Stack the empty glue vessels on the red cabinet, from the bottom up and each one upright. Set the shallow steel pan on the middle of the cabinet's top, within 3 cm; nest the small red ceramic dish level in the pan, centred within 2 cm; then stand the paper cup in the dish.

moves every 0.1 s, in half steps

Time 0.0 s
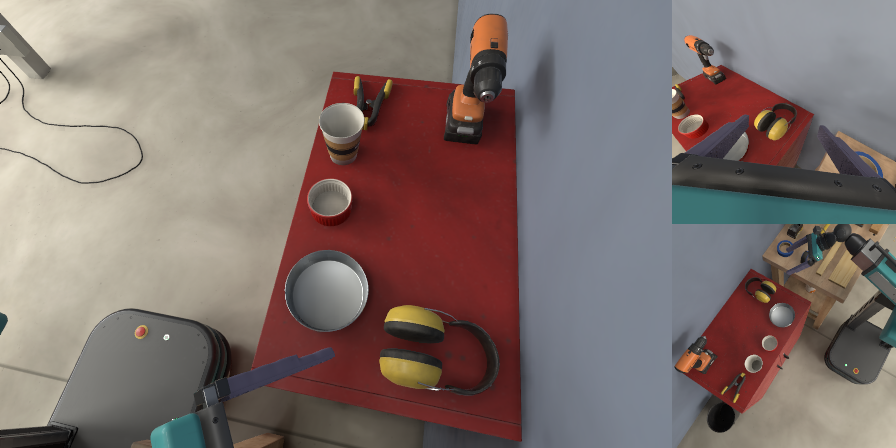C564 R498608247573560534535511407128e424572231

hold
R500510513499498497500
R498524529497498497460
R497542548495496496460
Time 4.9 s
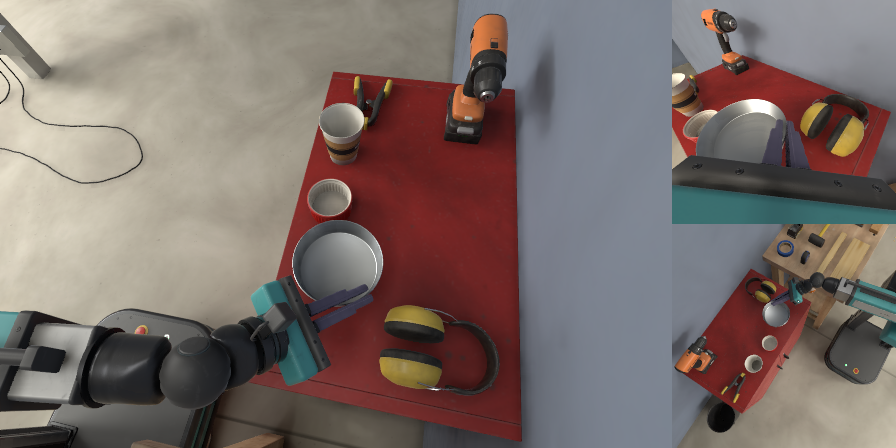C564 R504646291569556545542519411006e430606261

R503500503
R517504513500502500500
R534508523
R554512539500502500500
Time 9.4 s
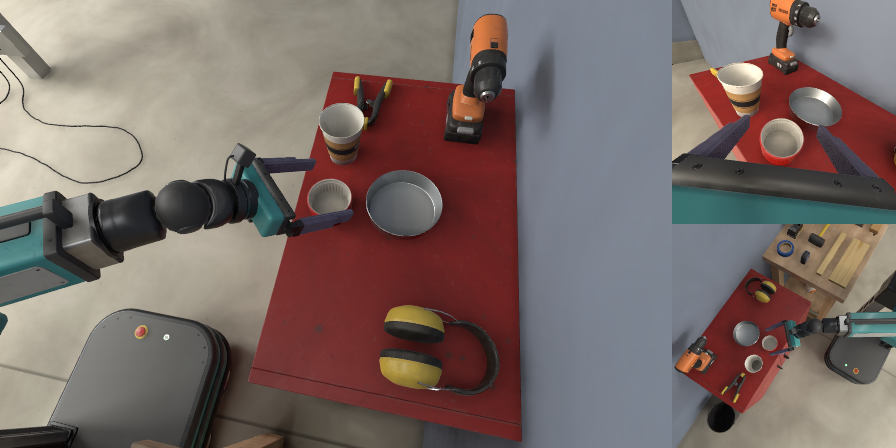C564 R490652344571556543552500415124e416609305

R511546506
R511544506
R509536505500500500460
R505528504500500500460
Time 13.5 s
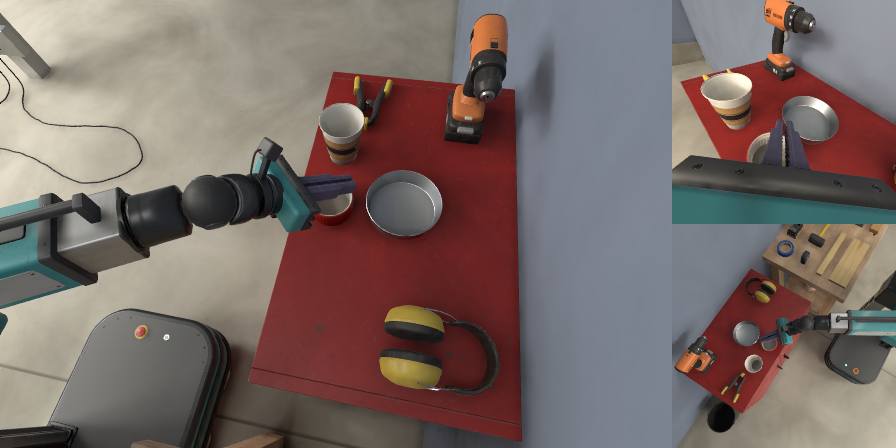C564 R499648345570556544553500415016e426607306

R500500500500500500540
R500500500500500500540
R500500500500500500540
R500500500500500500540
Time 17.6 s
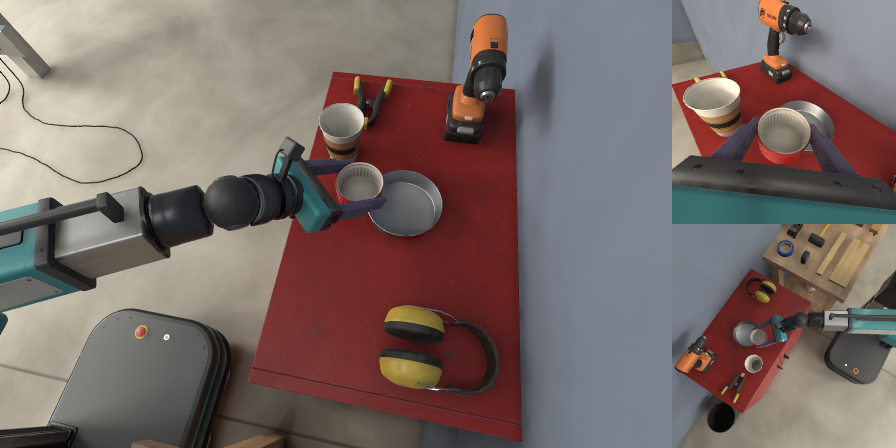C564 R508648344569556545554500416088e434607305

R586498493501496498500
R586502491500496500500
R573520493500496500500
R553538496
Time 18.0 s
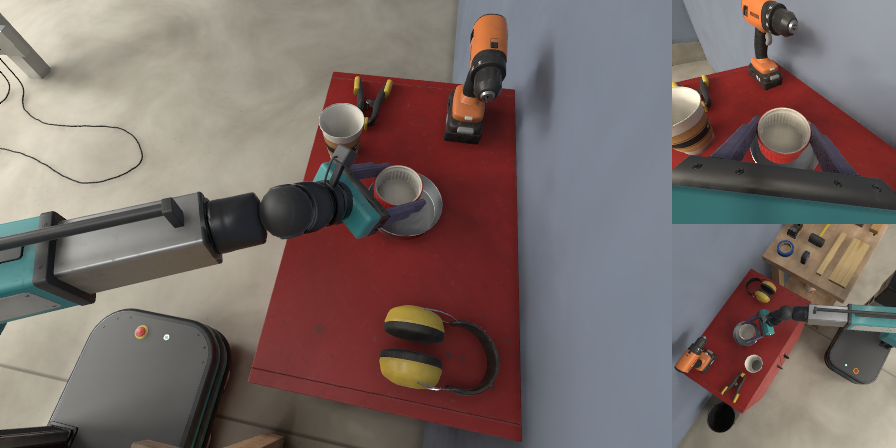C564 R525651343568556547557500418088e452609304

R529546498
R511544498
R503534499
R500524500
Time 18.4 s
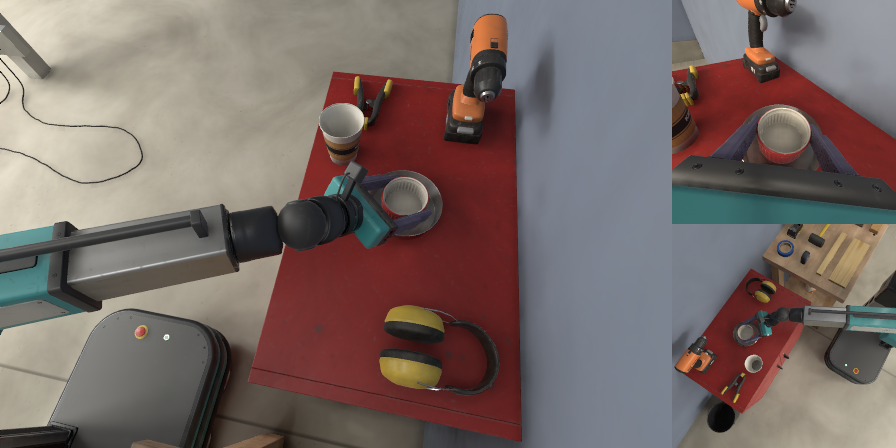C564 R528660343568556547557500418088e456617304

R497512501
R497506501500498500513
R500504500
hold
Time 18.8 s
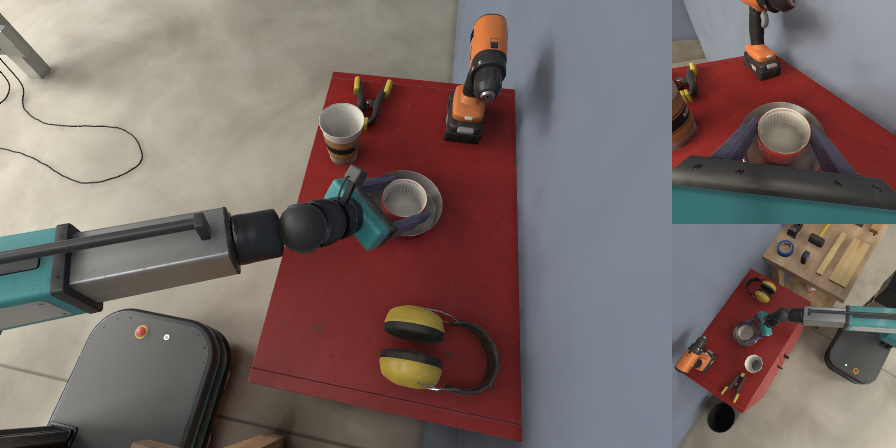C564 R528661343568556548558500418088e457619303

hold
hold
hold
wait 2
R496482499
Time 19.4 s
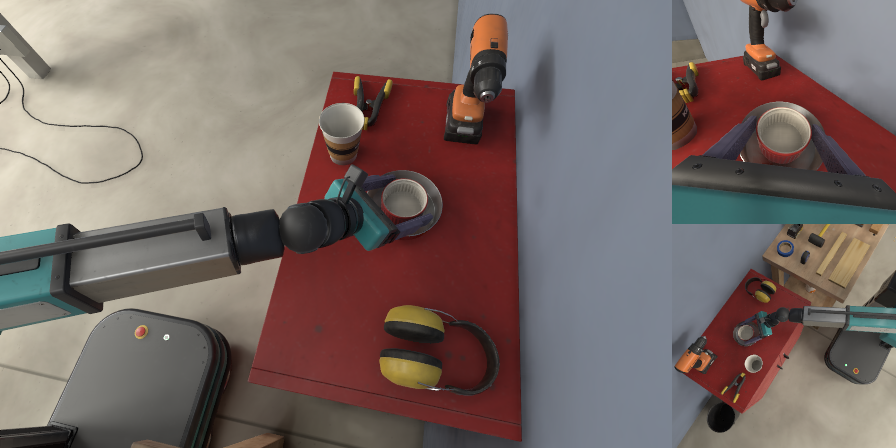C564 R528661343568556548558500418101e457619303

R491460495
R485436494
R480418497
R466414506500498500500
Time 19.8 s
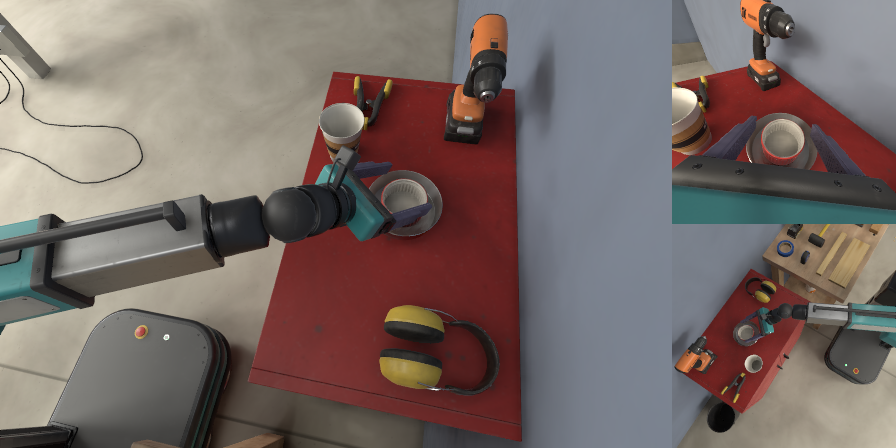C564 R524646342568556548558500418101e454608302

R454416519500496500500
R441430538500494500500
R432446552500494500523
R424466561501492498500
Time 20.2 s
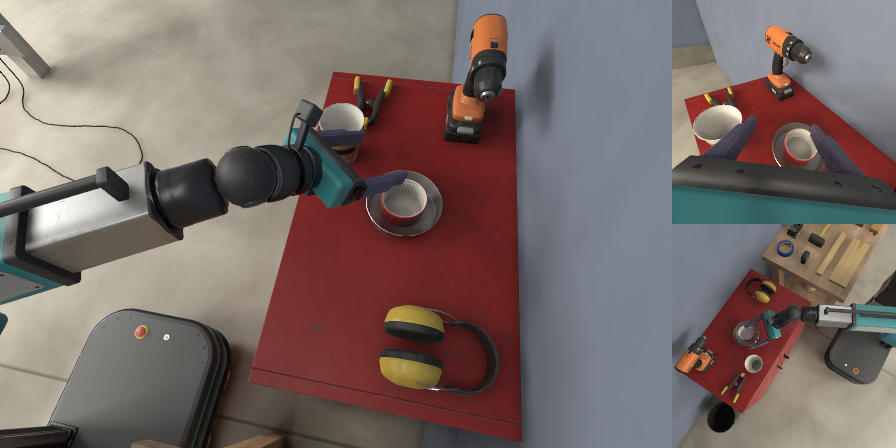C564 R511632350566556550561500421101e443595307

R421482565501490498500
R423496565501490498500
R426506562502492501500
R436512553502492501500
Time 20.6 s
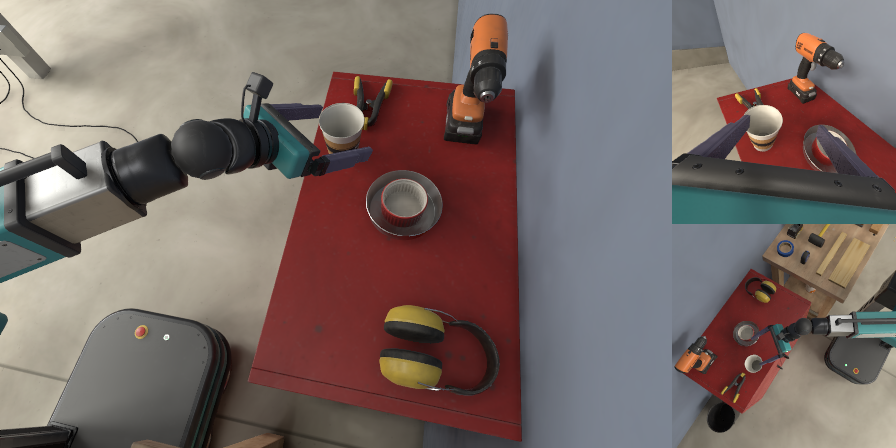C564 R494632364563555555566500425124e429594315

R449512541500494500500
R464510529500496500500
R475506521500496500500
R488504510
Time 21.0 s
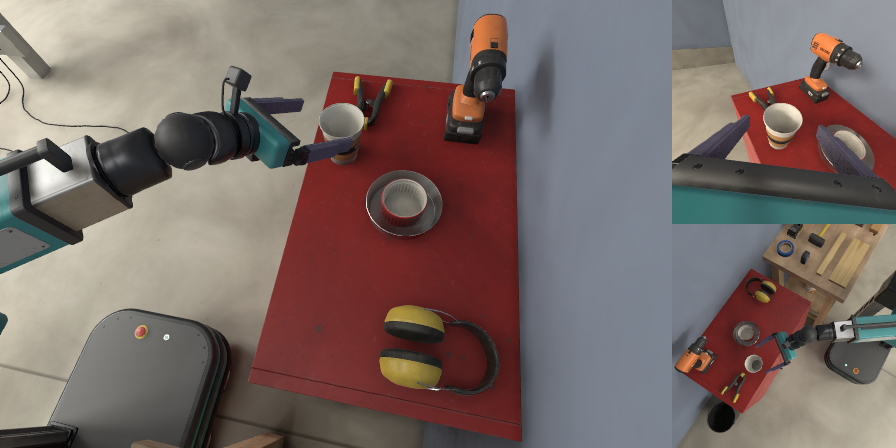C564 R487634369561555557568500427124e422596319

R497502503
hold
hold
R510514508
R520528516
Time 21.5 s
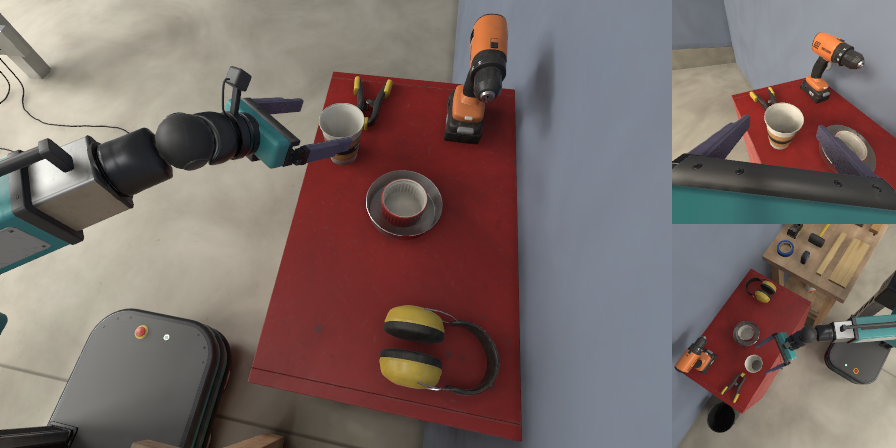C564 R487635370561555557568500427124e422597319

R528542523
R532548529
R532550529
R530548528
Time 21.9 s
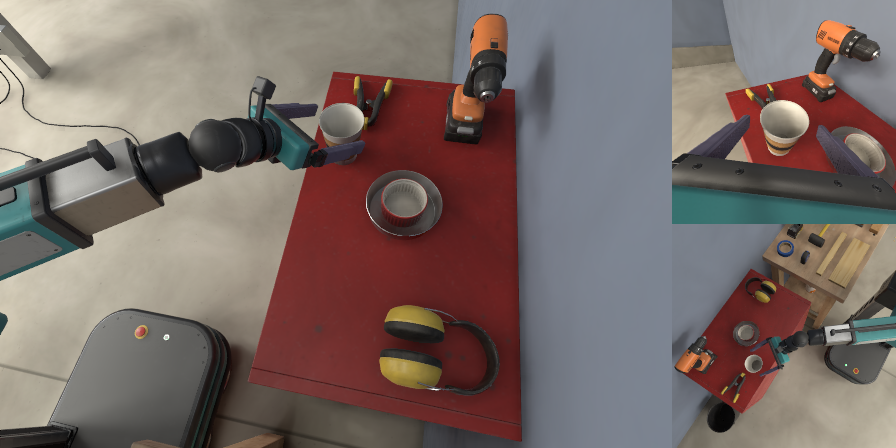C564 R494645376561555557568500427124e429605325

R525542524
R521532518500500500460
R515524512500500500460
R512516509500500500460
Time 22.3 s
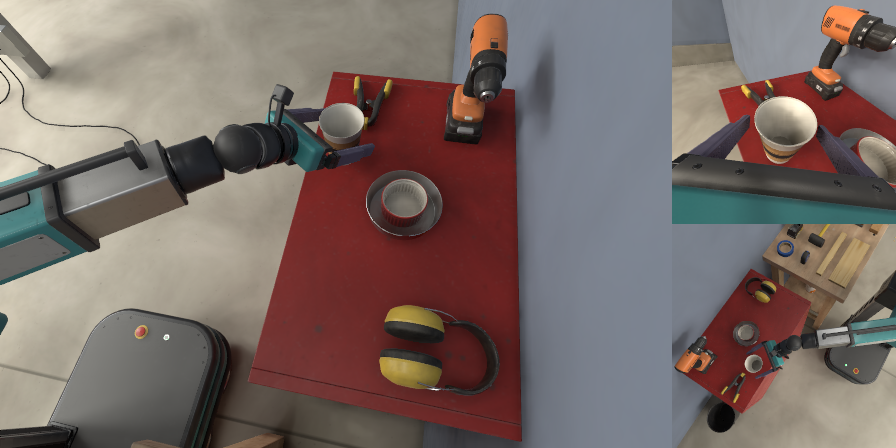C564 R498653380561555557568500427124e433612329

R504508506
R501502503500500500460
R500500500500500500477
hold
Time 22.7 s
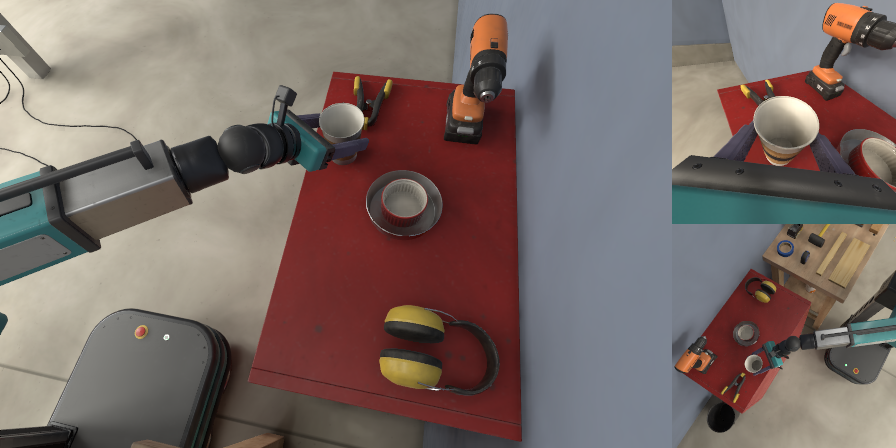C564 R499654381561555557568500427082e434613329

hold
hold
hold
hold
R500484500
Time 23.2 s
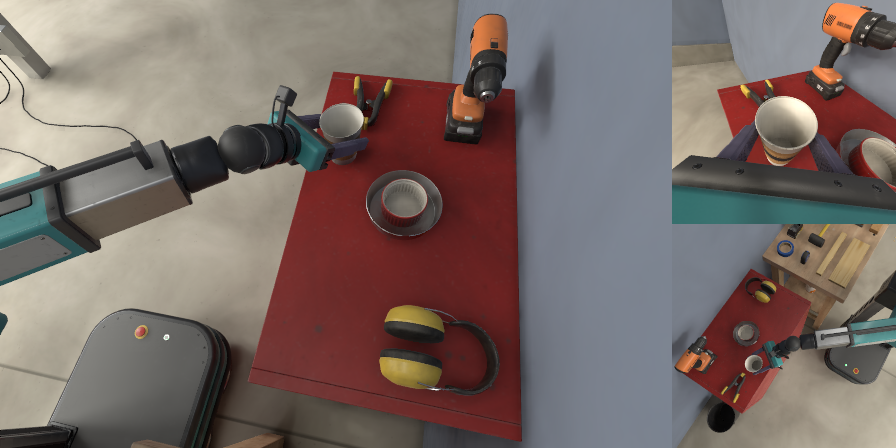C564 R499653381561555557568500427079e434613329

R501464498
R505442491
R513430483
R520436475
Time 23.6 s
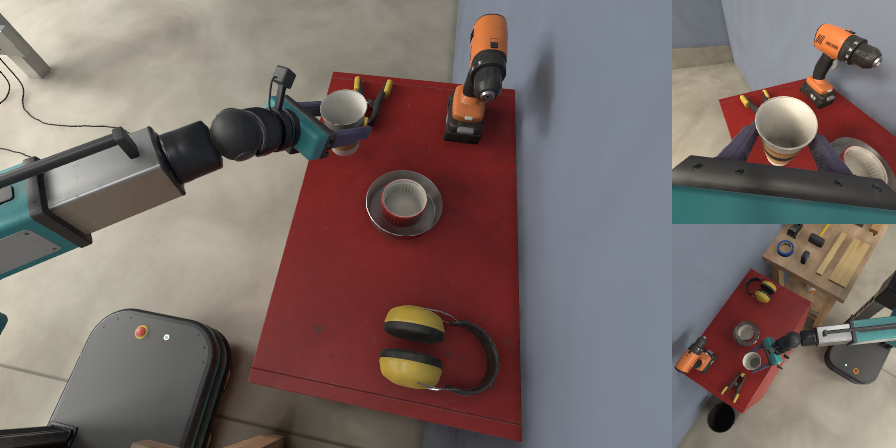C564 R501641378561555557568500427079e435603328

R526448471
R523466472
R518480479
R510492489
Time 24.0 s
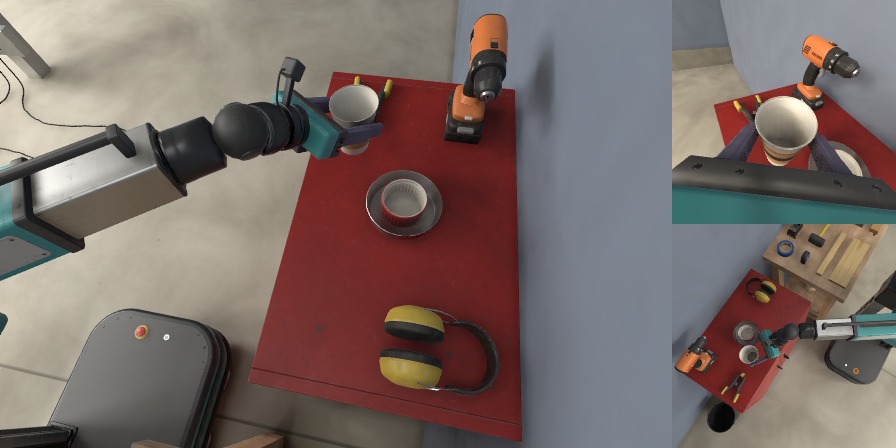C564 R505634373561555557568500427079e440596323

hold
R500500500
hold
R501500498
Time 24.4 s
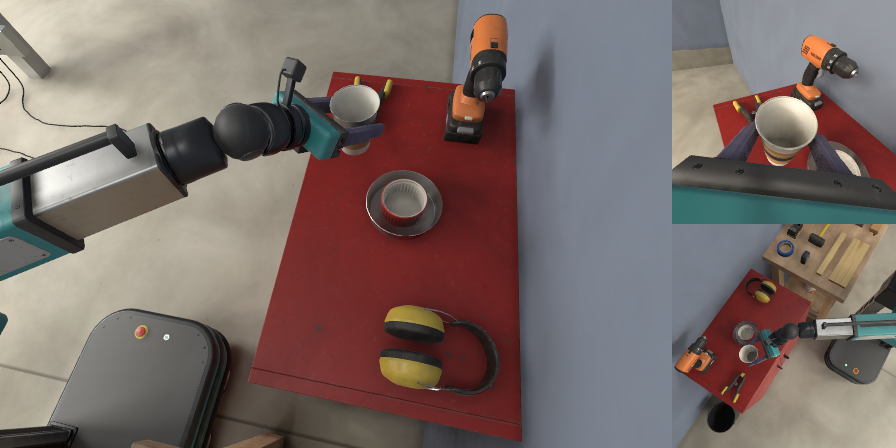C564 R506634373561555557568500427079e440596323

R512498485
R524498469
R539496453
R547496441
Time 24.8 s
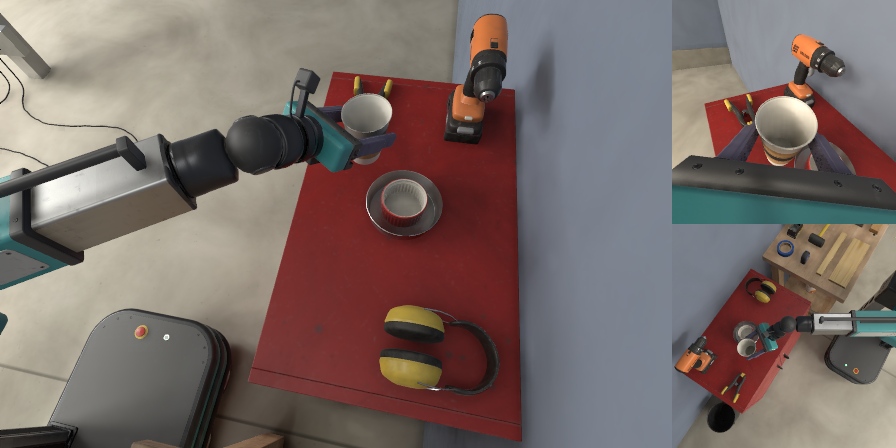C564 R512634365561555557568500427079e444596318

R555494431
R559496426
R557506427
R552520434
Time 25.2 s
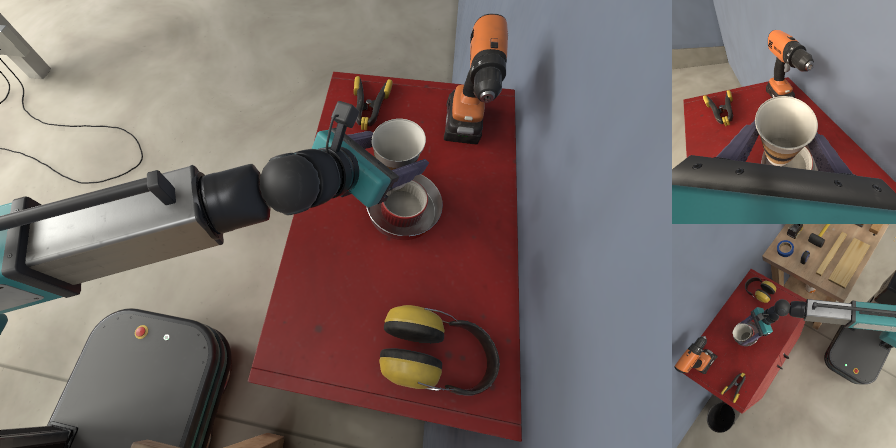C564 R524634350561555557569500427079e456596305

R539540453
R523558472
R509558486
R501550496500502500500
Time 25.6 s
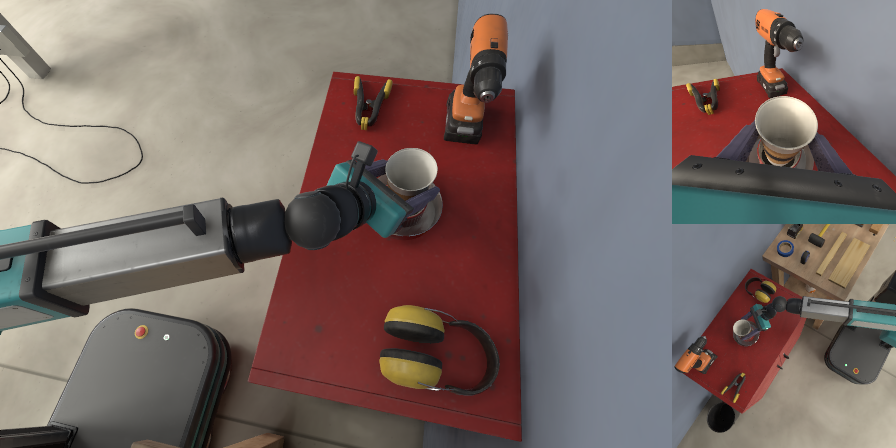C564 R529645344561555557568500427079e462605299

R500538500
R499526502500500500500
R500514500
R500508500500500500540
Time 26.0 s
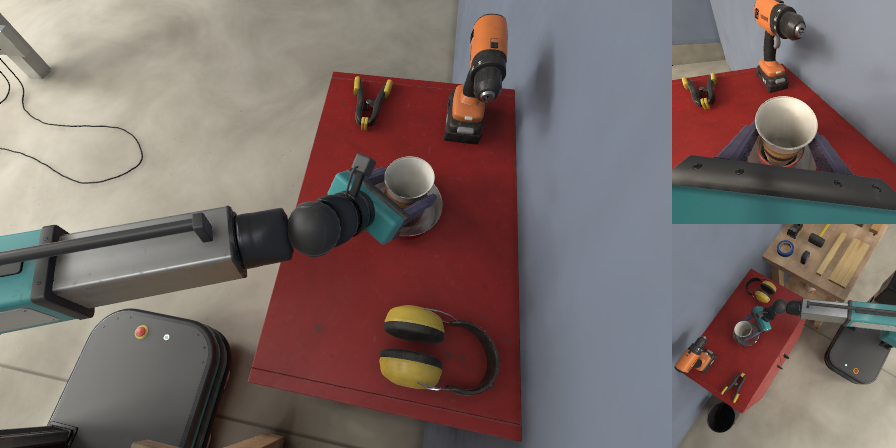C564 R529650344561555557568500427079e461610299

R500504500500500500540
R499502502500500500540
R500502500500500500540
R500502500500500500540
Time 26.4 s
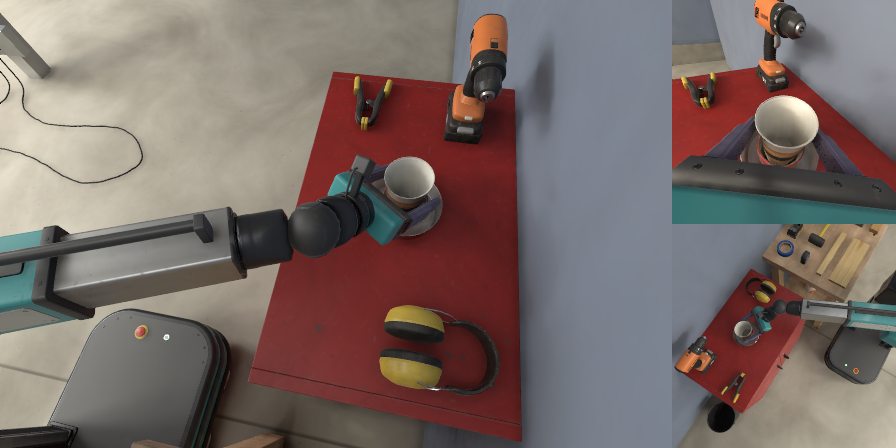C564 R529651344561555557568500427108e461611299

R500500500500500500527
hold
hold
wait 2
R488488491500500500504
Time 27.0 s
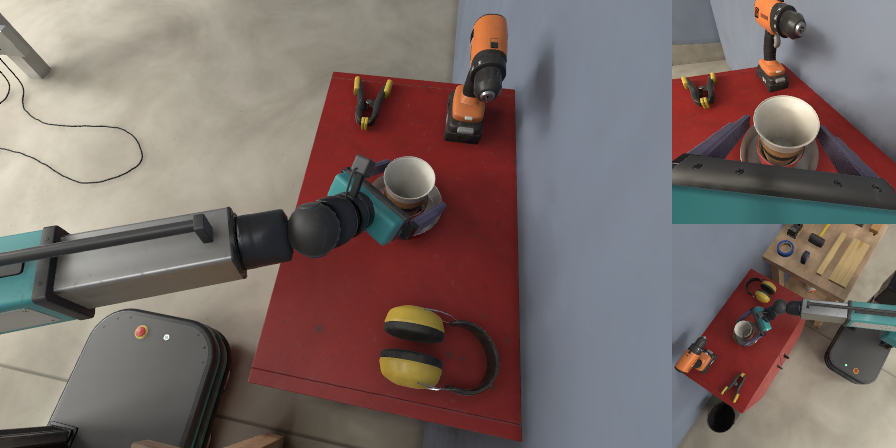C564 R528651344561555557568500427128e461611299

R476476478
R462464465
R454458457
R445452452
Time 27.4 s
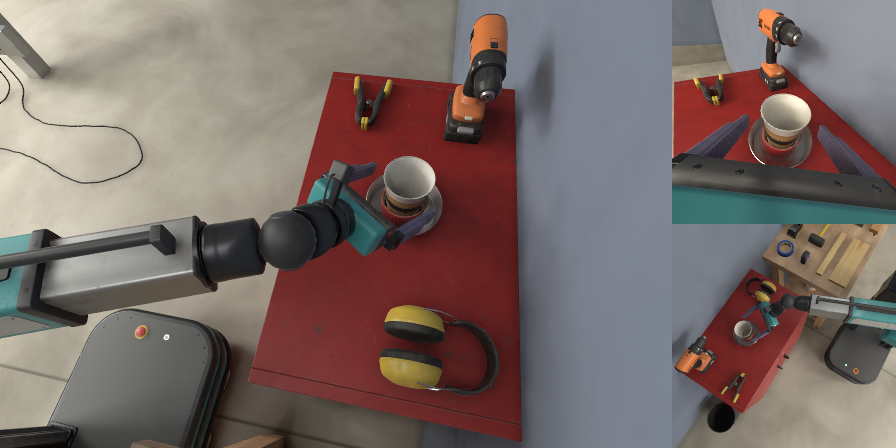C564 R520643336561555557568500427128e454605293

R442448449
R443446447
R445450448
R450456456
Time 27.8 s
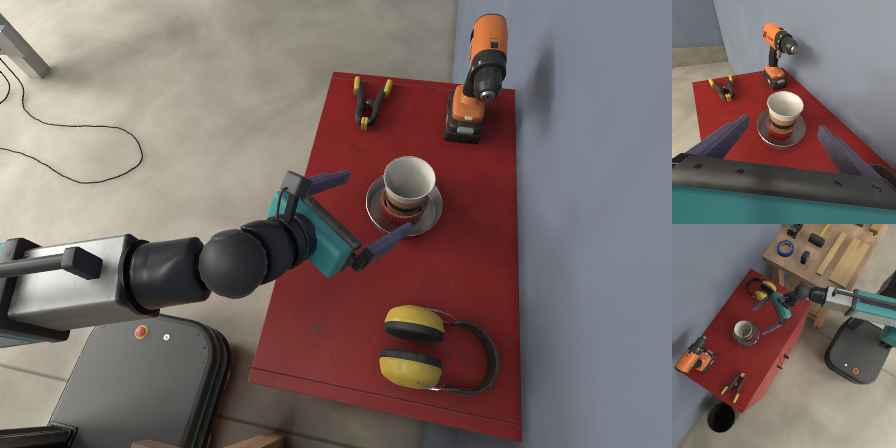C564 R508632324561555557568500427128e441595283

R458462463
R468470471
R478480479
R489490490
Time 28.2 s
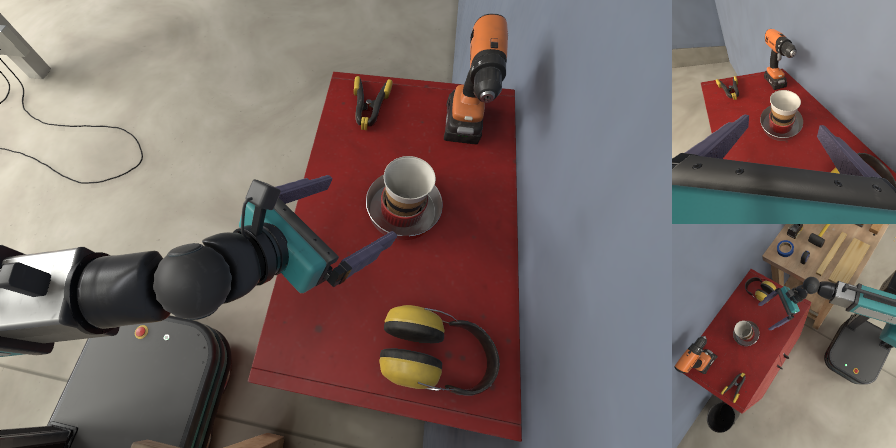C564 R501626319561555557568500427128e434590277

hold
hold
hold
hold
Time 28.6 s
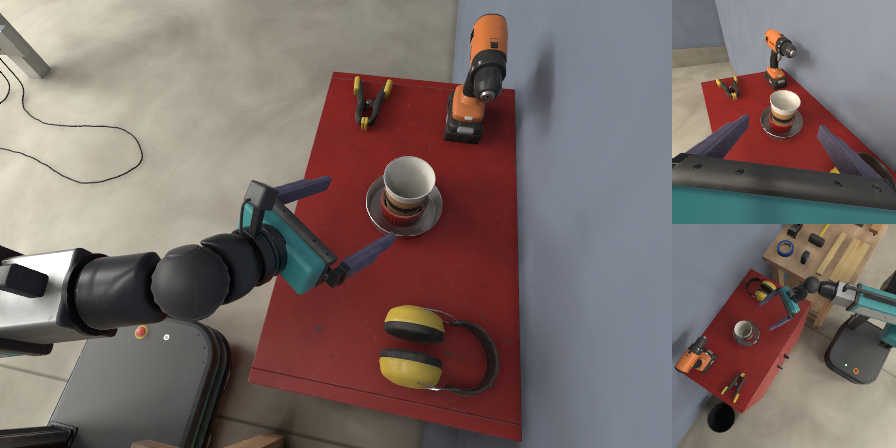C564 R501626318561555557568500427128e434590277

hold
hold
hold
hold
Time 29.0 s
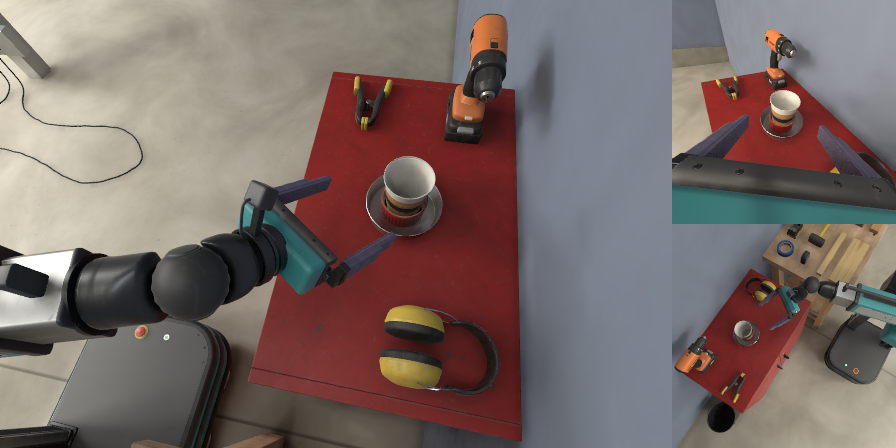C564 R501626318561555557568500427128e434590277

done
